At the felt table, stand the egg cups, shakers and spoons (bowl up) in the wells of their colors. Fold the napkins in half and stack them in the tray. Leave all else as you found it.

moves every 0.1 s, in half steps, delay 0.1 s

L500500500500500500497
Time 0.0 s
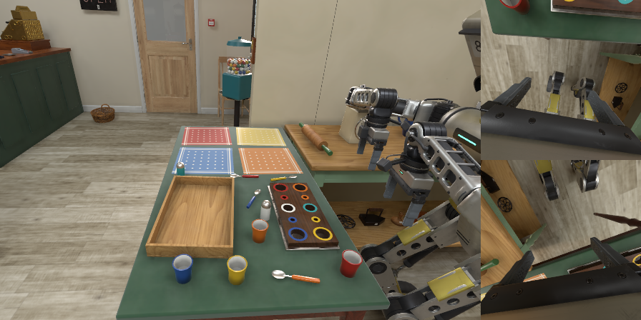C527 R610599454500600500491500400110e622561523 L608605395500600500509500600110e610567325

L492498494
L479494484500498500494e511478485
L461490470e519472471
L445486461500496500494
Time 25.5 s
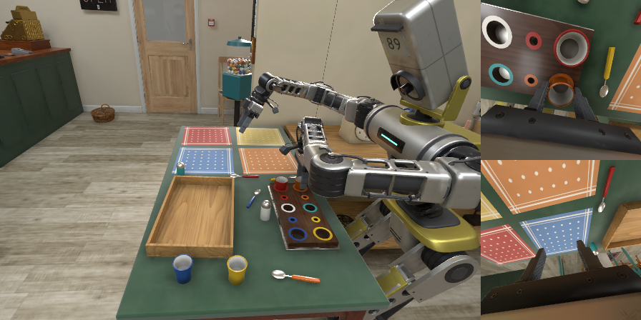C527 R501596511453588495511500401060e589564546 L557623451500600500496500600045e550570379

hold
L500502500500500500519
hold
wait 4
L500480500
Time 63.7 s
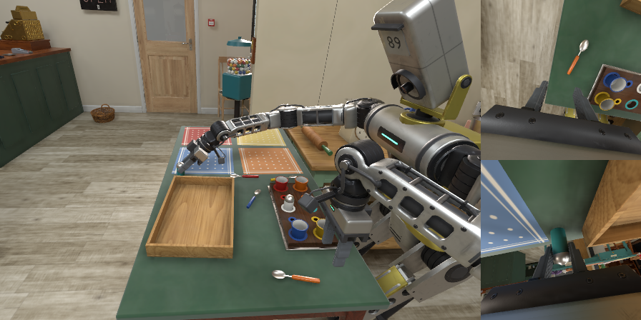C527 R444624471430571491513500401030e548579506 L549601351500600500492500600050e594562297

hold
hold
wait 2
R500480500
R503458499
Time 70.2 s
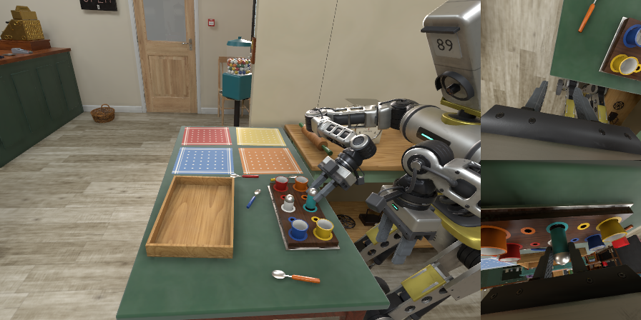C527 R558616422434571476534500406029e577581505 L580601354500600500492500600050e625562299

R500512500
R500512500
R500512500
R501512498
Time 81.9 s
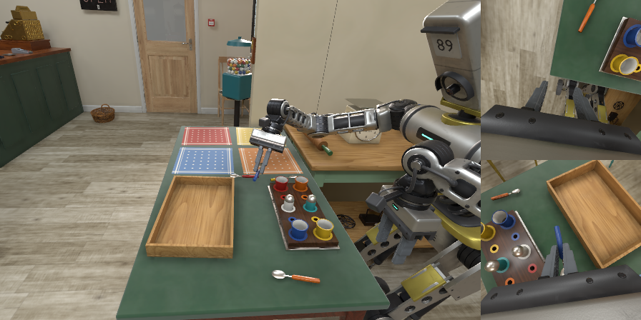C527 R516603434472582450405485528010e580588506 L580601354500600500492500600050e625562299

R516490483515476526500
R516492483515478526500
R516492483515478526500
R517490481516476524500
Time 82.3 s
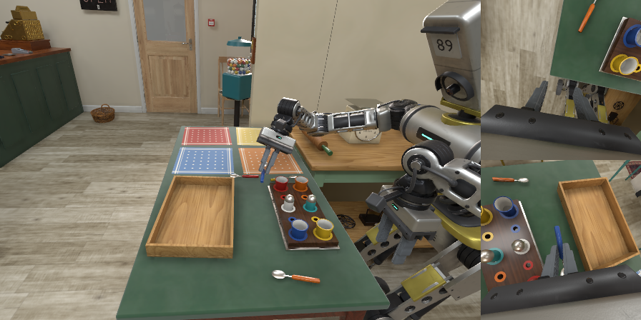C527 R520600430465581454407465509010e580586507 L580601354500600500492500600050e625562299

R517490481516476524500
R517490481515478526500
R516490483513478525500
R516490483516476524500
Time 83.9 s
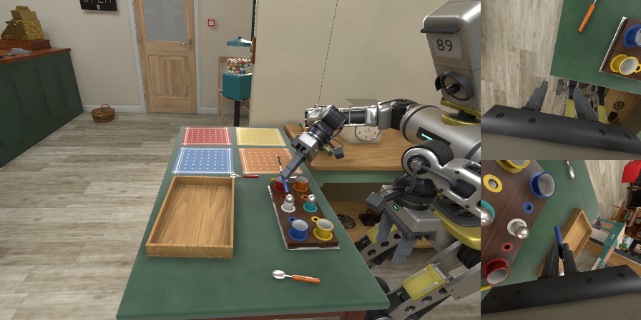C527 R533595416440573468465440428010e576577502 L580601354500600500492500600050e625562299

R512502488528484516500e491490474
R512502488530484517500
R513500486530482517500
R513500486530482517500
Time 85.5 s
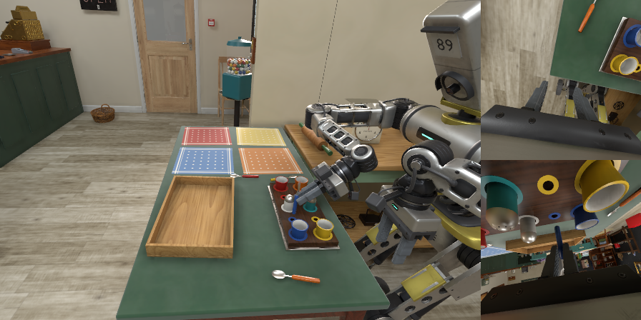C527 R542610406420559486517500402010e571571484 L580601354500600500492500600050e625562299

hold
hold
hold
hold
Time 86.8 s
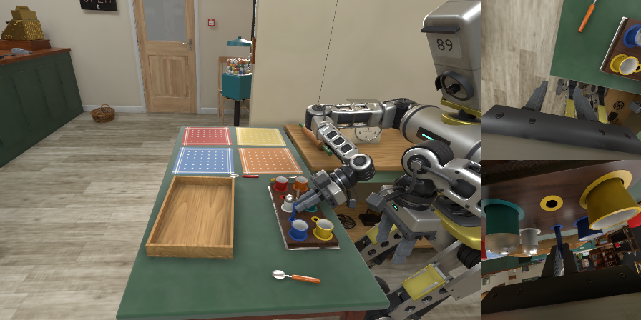C527 R542615406419558486517500401010e571571483 L580601354500600500492500600050e625562299

R500512500
R500510500
R500508500
R500506500
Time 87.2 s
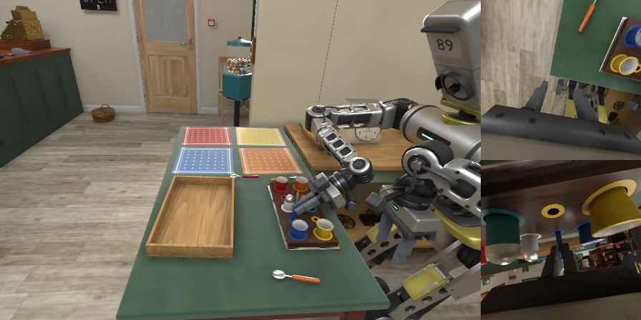C527 R542618406419558486517500401010e571572483 L580601354500600500492500600050e625562299

R500504500
hold
hold
hold
R500500500500500500518
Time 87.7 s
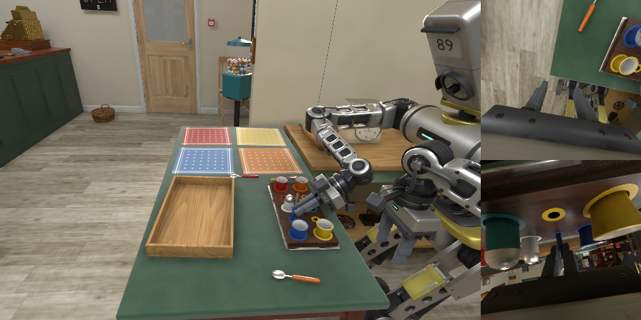C527 R542619406419558486517500401010e571573483 L580601354500600500492500600050e625562299

hold
hold
hold
hold
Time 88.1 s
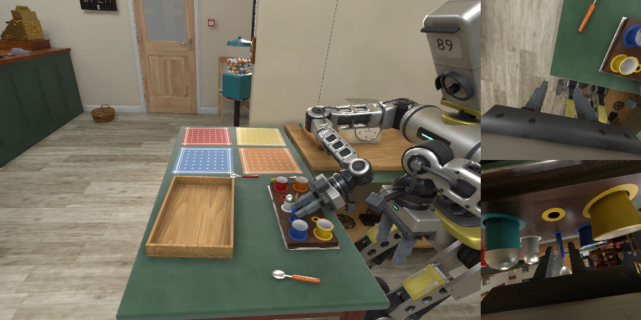C527 R542619406419558486517500401028e571573483 L580601354500600500492500600050e625562299

hold
hold
hold
R514488502e498482495
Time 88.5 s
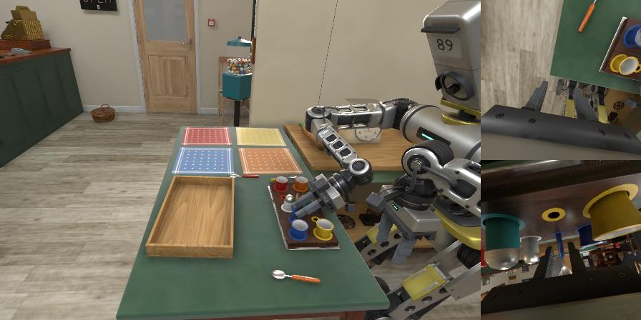C527 R542619406419558486517500401028e571573483 L580601354500600500492500600050e625562299

R530476506e496462494
R542462518501498498500
R546456531502498496500e498452521
R532460553503496493500e505444550
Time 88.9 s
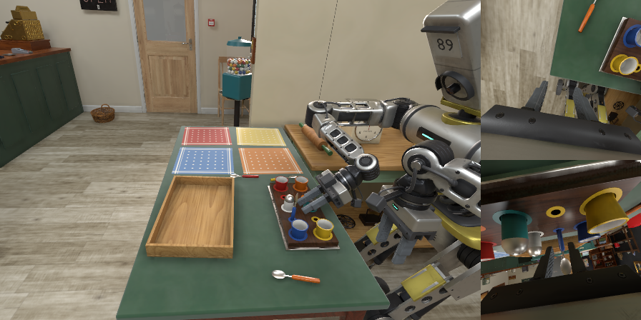C527 R548614408420558486518500402028e571567483 L580601354500600500492500600050e625562299

R515468572502494490500e514450583
R505474583501494487500
R500478585504494486500
R496482583503494488500
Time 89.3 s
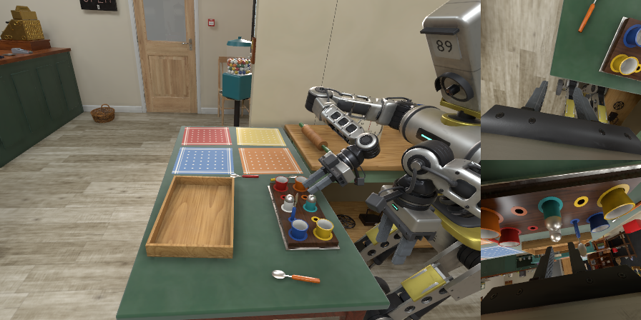C527 R552607422424563484521500402028e574557499 L580601354500600500492500600050e625562299

R494488585503494488500
R491496586502494490500
R485506585503494493503
R480512585502496494500
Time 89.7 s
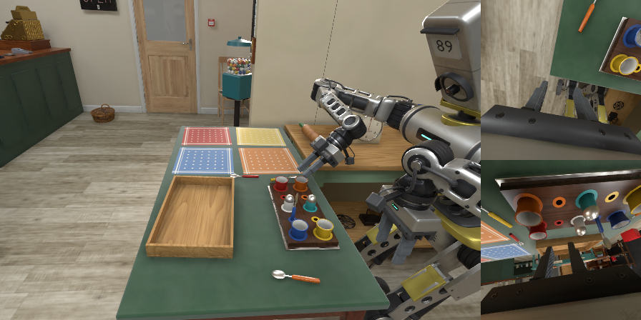C527 R551604441431570481526500403028e585554522 L580601354500600500492500600050e625562299

R480514585502496496500
R480514585502496496500
R479518583502496494500e575510554
R482530577e567510542
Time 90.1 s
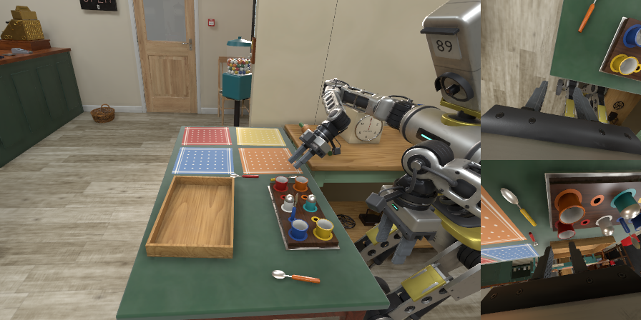C527 R547607459434572480530501405031e602558539 L580601354500600500492500600050e625562299

R487542566502498496500
R490552544501498498500
R495556522
R501550507
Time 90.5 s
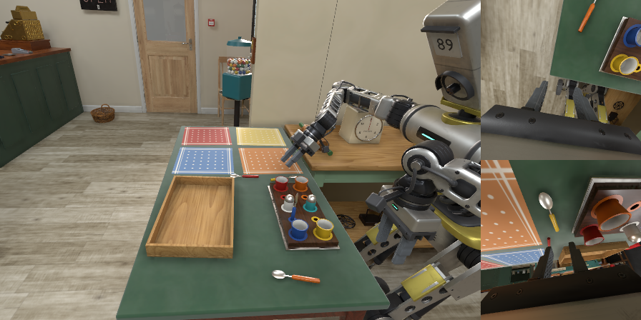C527 R544615473436574479532501405031e613561546 L580601354500600500492500600050e625562299

R501534503500500500500
R499518502
hold
hold
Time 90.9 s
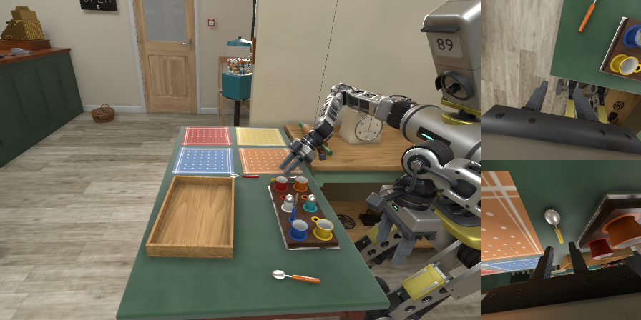C527 R544623474436574479532501405031e613563546 L580601354500600500492500600050e625562299

hold
R501502498
R501506498
R500510500
R500510500
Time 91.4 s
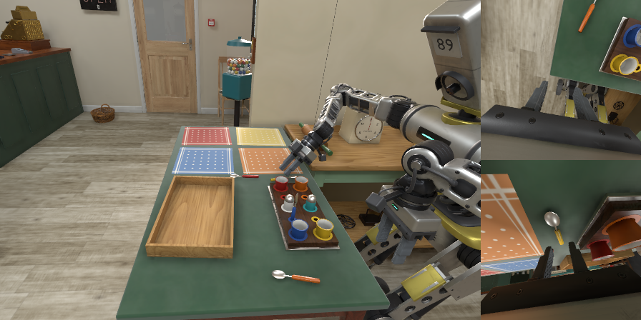C527 R544624474436574479532501405031e613563546 L580601354500600500492500600050e625562299

R500512500
R500512500
R500512500
R500510500
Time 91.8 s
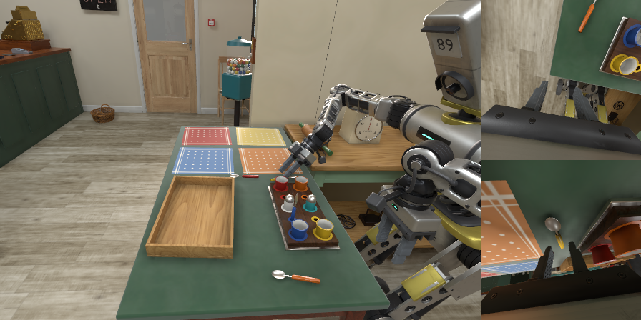C527 R544627474436574479532501405031e612564546 L580601354500600500492500600050e625562299

R500512500
R500512500498500499500
R500512500
R500510500
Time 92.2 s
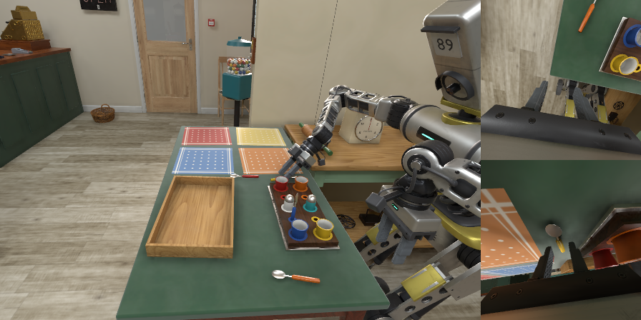C527 R544629474437574479532500405031e612565545 L580601354500600500492500600050e625562299

R501508498
R500506500
hold
hold
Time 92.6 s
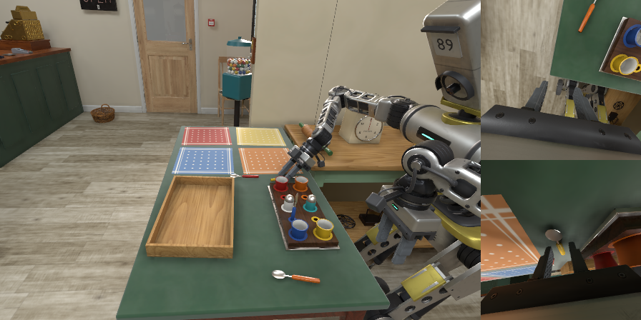C527 R544631473437574478532500405031e611566545 L580601354500600500492500600050e625562299

R500500500500500500492
hold
R500500500500500500492
hold
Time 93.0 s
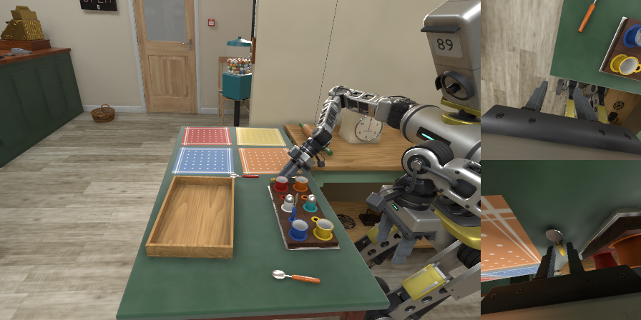C527 R544631474437574478532500405017e611566545 L580601354500600500492500600050e625562299

R500500500500500500492
hold
R500500500500500500496
hold
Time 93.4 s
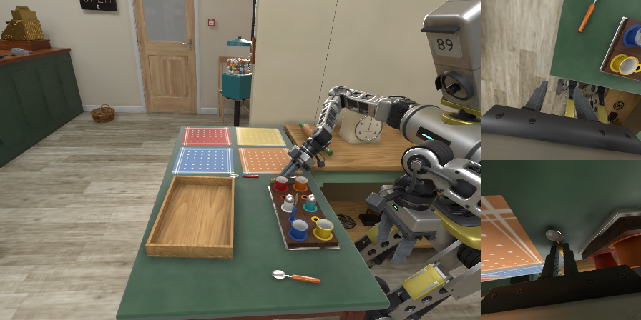C527 R544631474437574478532500405010e611566545 L580601354500600500492500600050e625562299

R500500500500500500496
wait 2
R500482500
R500460500
R500438500
R501422498
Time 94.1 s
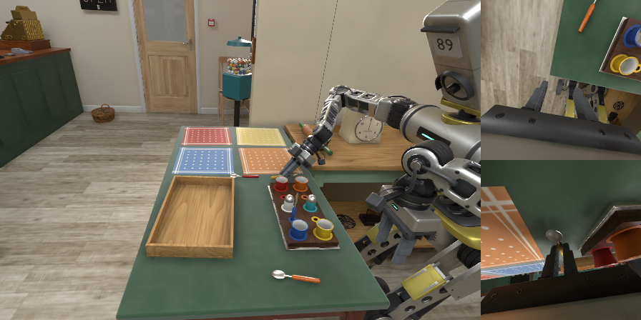C527 R544627474437574479532500405010e612565546 L580601354500600500492500600050e625562299

R501414498
R500416496496504498500
R501430487488512497500e496474494
R504450480483520495500
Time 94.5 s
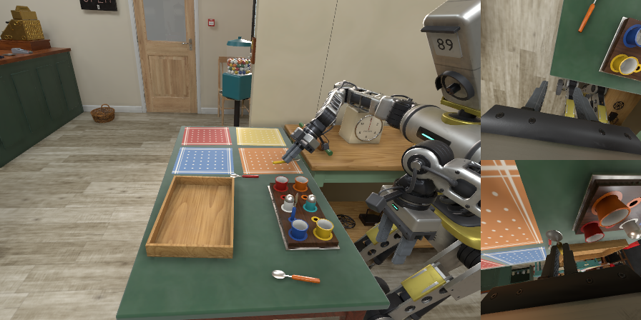C527 R544609473437574478531499405010e615560547 L580601354500600500492500600050e625562299

R504470476479526493500
R502486475475528493500
R502494475475528493500
R505494474476526494500
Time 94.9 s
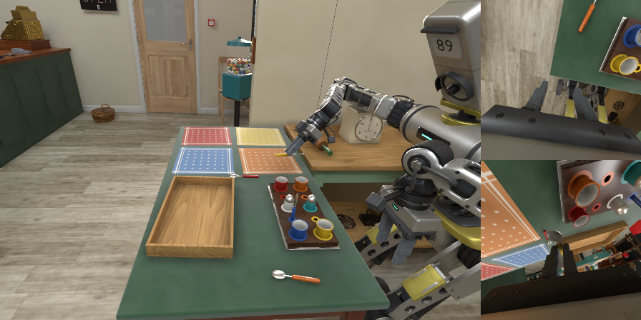C527 R545602468436574478513483402010e612557545 L580601354500600500492500600050e625562299

R505494474476526494500
R504492476475526493500
R504492476475528493500
R505492474476528494500
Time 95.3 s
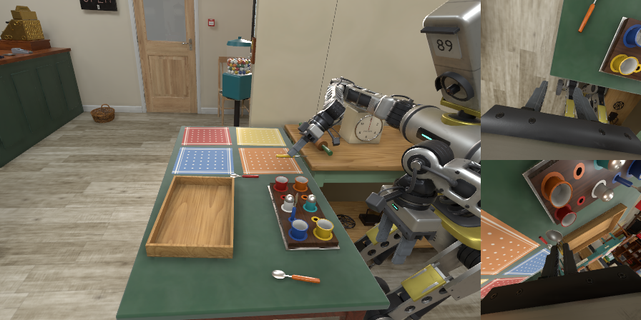C527 R546600463435573478493465407010e607556542 L580601354500600500492500600050e625562299

R503494473476526494500
R503494473475526493500
R504494476475528493500
R505492474476528494500
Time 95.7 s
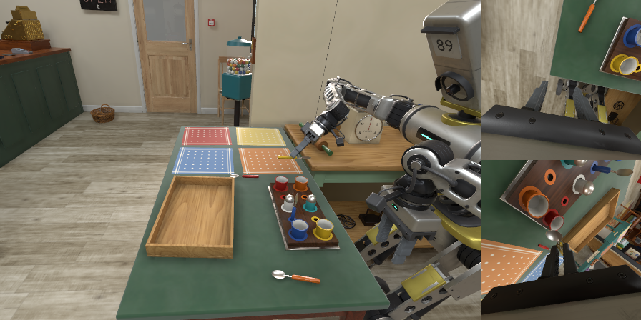C527 R547599457434572478472450418010e602556539 L580601354500600500492500600050e625562299

R505492474477526492500
R504494476475526491500
R504494476475528493500
R504492476476528494500
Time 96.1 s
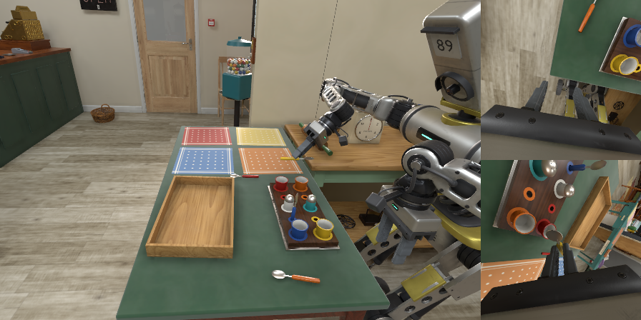C527 R548597452434572478454438436010e596556535 L580601354500600500492500600050e625562299

R505492474476526494500e476492474
R505494474475526493500
R504494476475528493500
R504494476476528494500
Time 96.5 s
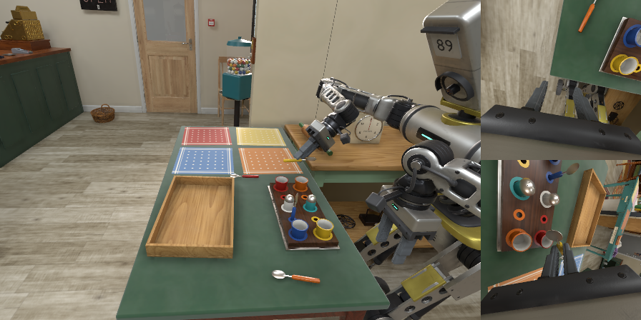C527 R549596446433571479440431459010e591555530 L580601354500600500492500600050e625562299

R505494474476526494500
R507496475475526493500
R507498473475526493500
R509500474475526493500
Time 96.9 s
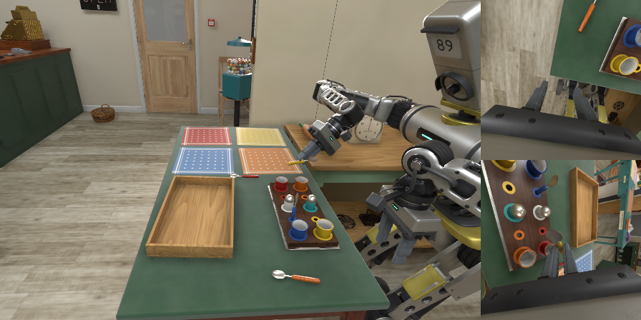C527 R550595441432571479431429485010e586557524 L580601354500600500492500600050e625562299

R510500472475526493500
R510500472473526493500
R507498473473524493500
R509500474475524493500
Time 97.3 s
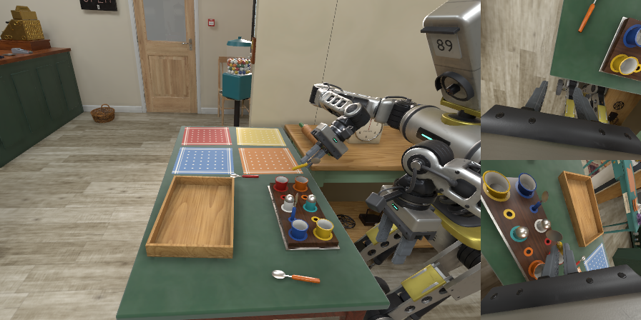C527 R552595435432570479427433513010e582559518 L580601354500600500492500600050e625562299

R510500472475526493500
R509500474475526493500
R509500474475526493500
R509500474474526495500
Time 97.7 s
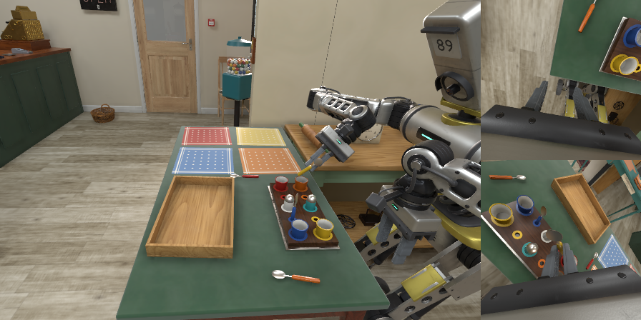C527 R554595429432570478428442539010e578562511 L580601354500600500492500600050e625562299

R509500474474526495500
R509500474475524493500
R510500472475524493500
R510500472475526493500e488512462
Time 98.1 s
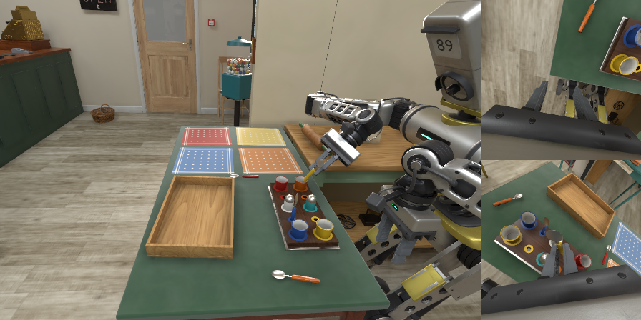C527 R556595423431569478436455562010e575566504 L580601354500600500492500600050e625562299

R509500474475526493500e490510463
R509500474473526493500e491502470
R509500474473524493500e493490471
R509500474475524493500e493482471
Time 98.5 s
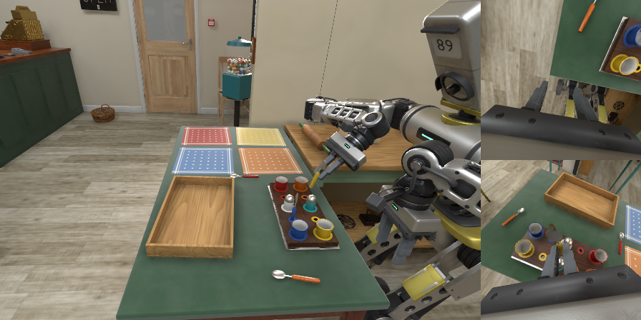C527 R558595417430568478448472581010e573568497 L580601354500600500492500600050e625562299

R510502472475526493500e492484464
R509506474475526493500e493482466
R509528475478522495500e495498472 Le501502498
R505550478482516497500e499504473
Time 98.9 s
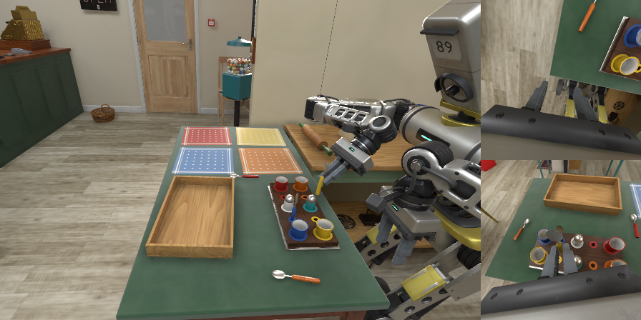C527 R560596411429568479463491593010e571564489 L580601354501600500492500600050e625563299

R505566485490508498500e499508482
R501562492496504498500e499516493
R500548496e501520494
R501536498
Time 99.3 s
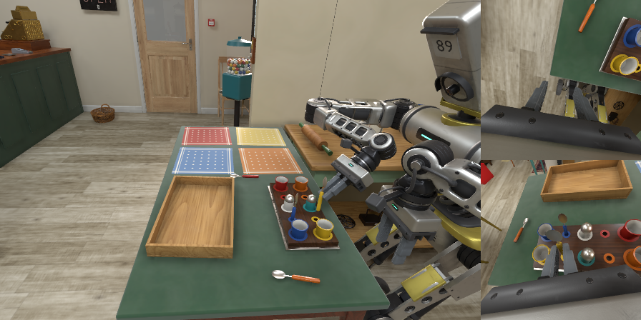C527 R561607408429567479471500596010e571566485 L580601354500600500492500600050e625562299

R500520500
hold
hold
hold
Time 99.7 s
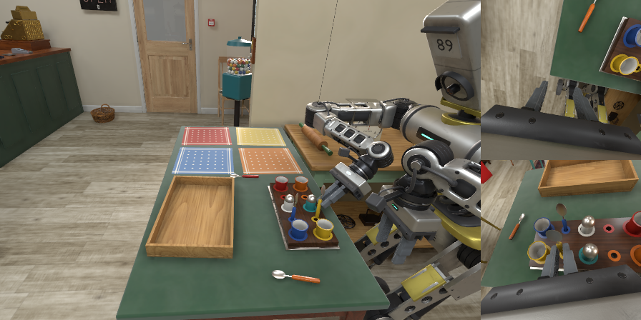C527 R561612408429567479471500596010e571569485 L580601354500600500492500600050e625562299

hold
R499502502
R499506502499500502500
R499510502
R499510502
R500510500
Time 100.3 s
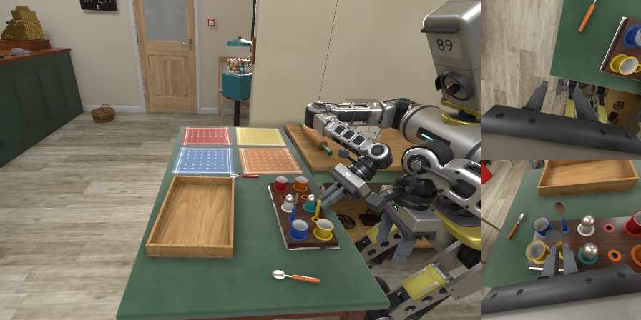C527 R560614408428566479471500596010e571570485 L580601354500600500492500600050e625562299

R500512500
R500512500
R500512500
R500512500
